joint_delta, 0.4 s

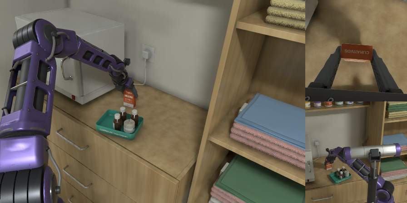R joints -50 54 -38 83 53 21 157, 674 295 886, 57 14 -81, 22 -98 -1, 55. Torso joints 87. Camera -92 -350 1480, 70 47 -53, 59 -80 7

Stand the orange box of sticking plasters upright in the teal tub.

R515432523531484519426496
